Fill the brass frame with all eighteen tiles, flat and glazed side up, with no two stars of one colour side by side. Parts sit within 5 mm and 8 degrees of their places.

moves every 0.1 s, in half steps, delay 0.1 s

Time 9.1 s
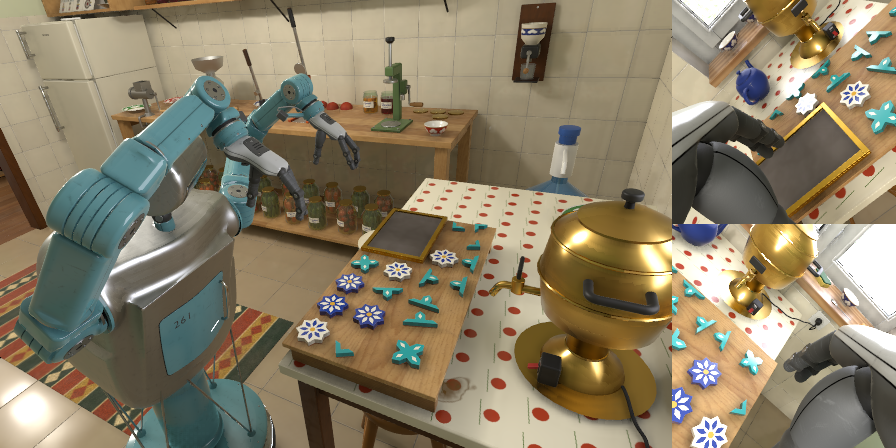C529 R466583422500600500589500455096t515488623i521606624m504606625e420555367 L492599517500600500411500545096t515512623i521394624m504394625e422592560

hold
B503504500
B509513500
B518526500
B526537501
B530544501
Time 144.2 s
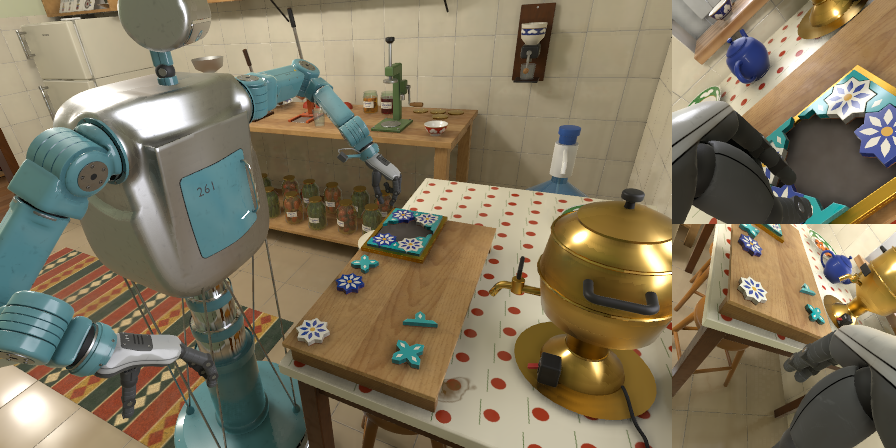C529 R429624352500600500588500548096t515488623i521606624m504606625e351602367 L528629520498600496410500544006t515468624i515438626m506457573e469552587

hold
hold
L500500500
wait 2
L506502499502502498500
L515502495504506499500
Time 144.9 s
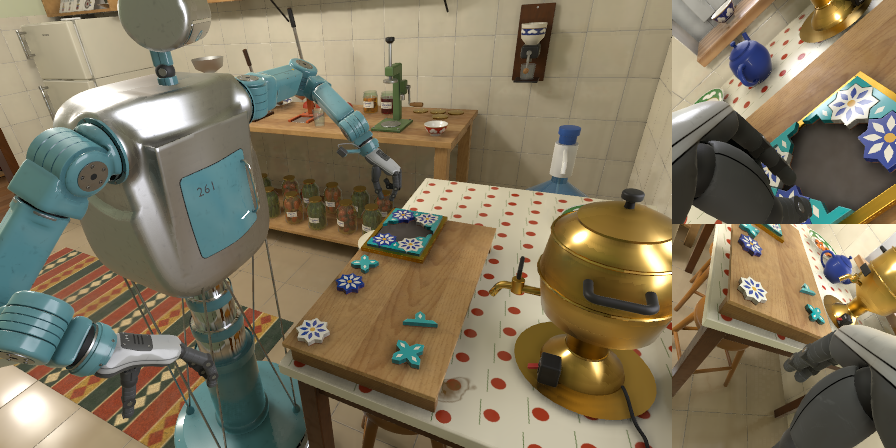C529 R429624352500600500588500548096t515488623i521606624m504606625e351602367 L529629520498600497410500544007t515468624i515438626m506456574e469552587

L527502489509512498500
L537502481513516498500
L544502472515520497500
L553502462515526497500
L557500448517530497500
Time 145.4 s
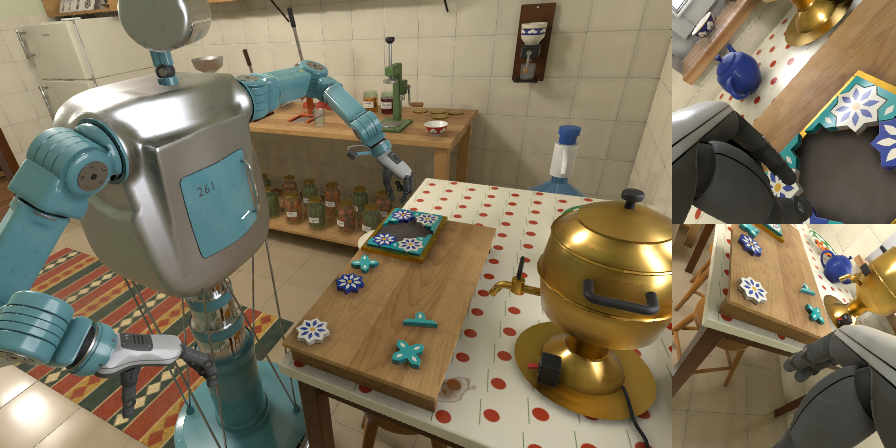C529 R429624352500600500588500548096t515488623i521606624m504606625e351602367 L539629514500600508418496558007t515468624i515438626m506456574e481554581

L559498432517532497500
L556498417515534497500
L551496402511538498500e574524425
L542494386508542500500e570530416
L530496371506544501500e566534405
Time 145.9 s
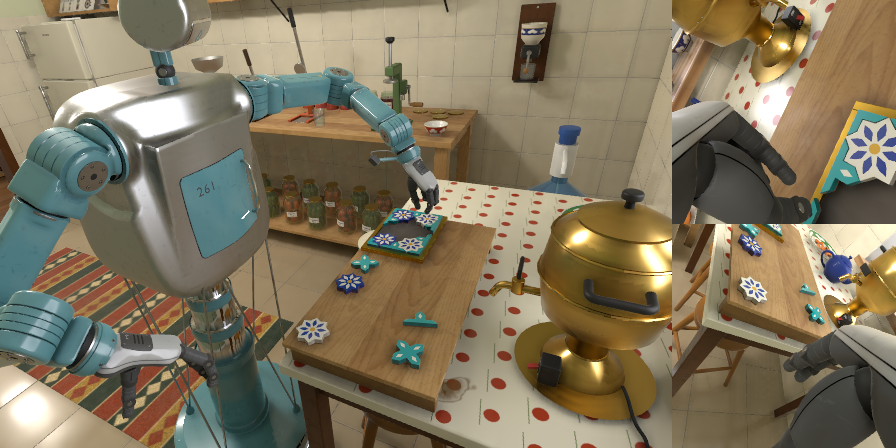C529 R429624352500600500588500548096t515488623i521606624m504606625e351602367 L553628492506598518441488580007t515468624i515438626m506456574e500559562

L518494361504544499500e557536399
L503494356502542500500e548540393
L487496354498542502500e536542391
L474498356495542503500e523544395
L463498362493540507500e515542395
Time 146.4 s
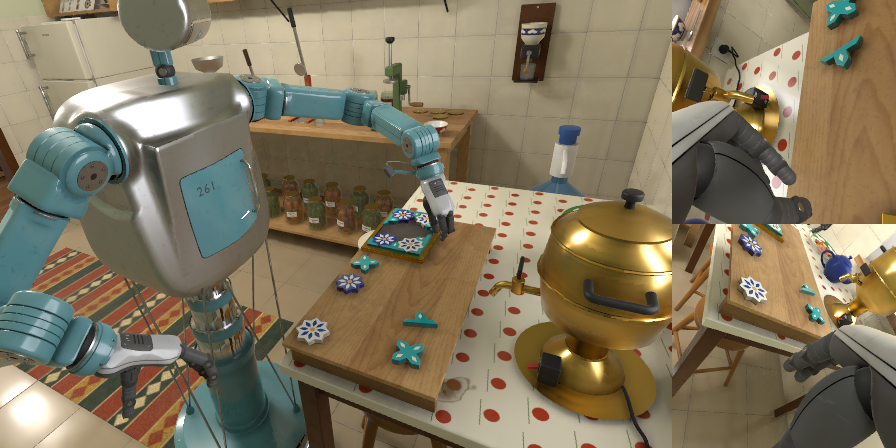C529 R429624352500600499588500548096t515488623i521606624m504606625e351602367 L552627454511598516477487596007t515468624i515438626m506456574e512569534

L453498372492536509500e506540401
L446498383490534508500e496536407
L442498396490532510500e490532416
L445498411490528510500e488526428
L450498426490522510500e488522440
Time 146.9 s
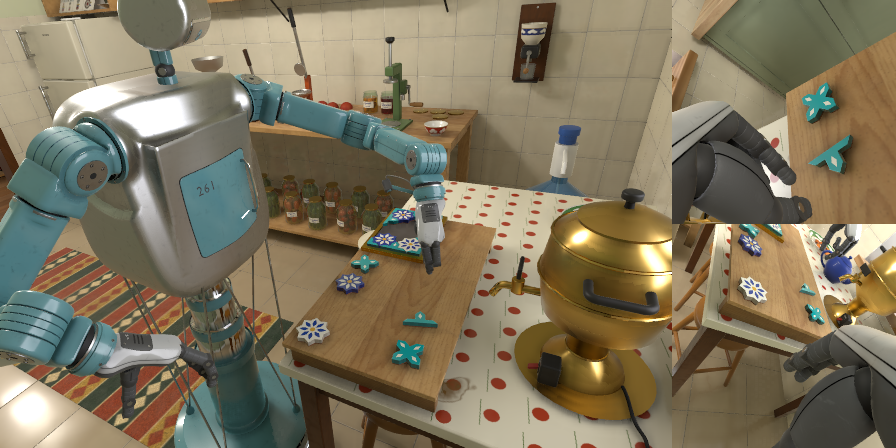C529 R429624352500600500588500548096t515488623i521606624m504606625e351602367 L538627424505600505507494600007t515468624i515438626m506456574e511578510

L457498442492518509500e487518452
L464498458494514507500e489514463
L477498473495510503500
L489498485
hold
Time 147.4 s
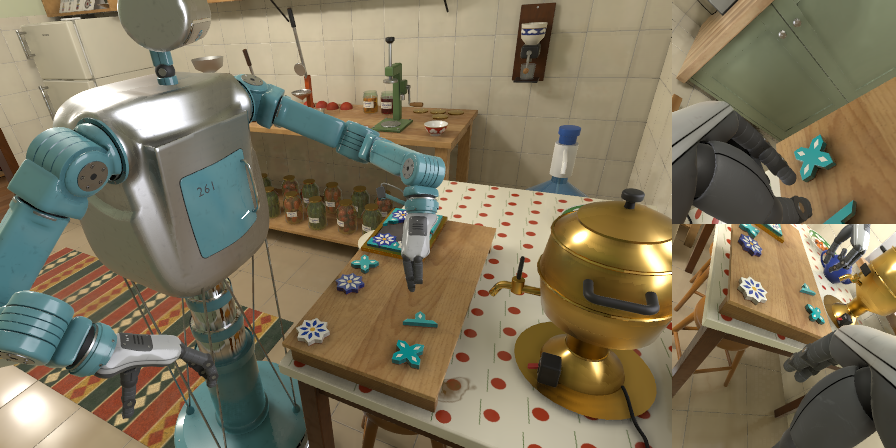C529 R429624352500600500588500548096t515488623i521606624m504606625e351602367 L530626414500600500519500598007t515468624i515438626m506456574e509581502

L500500500
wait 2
L500520500500500502500t500502500i500498500
L500542500
L500566500t500502500
L500578500
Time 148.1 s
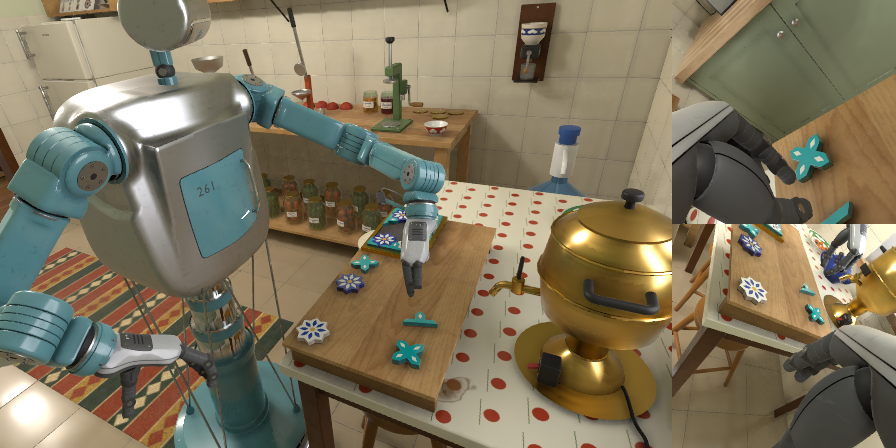C529 R429624352500600500588500548096t515488623i521606624m504606625e351602367 L530632414499600500519500598009t515470624i515436625m506456575e507584501

L500570500
L500548500
L500524500
hold
hold
